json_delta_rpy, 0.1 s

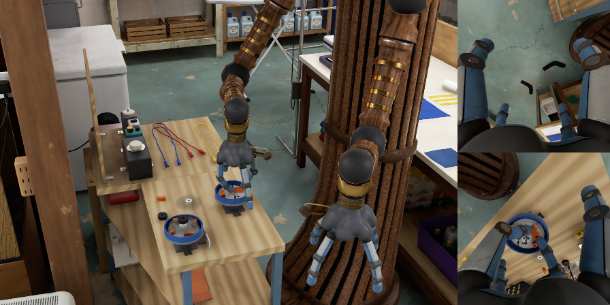R 533 5 103, -1 0 -100, 96 -27 -1, 21, tips 0 -20 179, 122 0 175, 0 20 179, -121 0 175. L 586 543 178, 0 0 -100, 0 -100 0, 195, tips 0 110 179, 110 0 179, 0 -110 179, -110 0 179. Base. Camera 1429 1243 1089, -50 -72 -49, -82 58 -1

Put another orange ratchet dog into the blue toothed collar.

{"right": {"position": {"x": -0.1, "y": 0.2, "z": -1.8}, "grip": 0.03}}
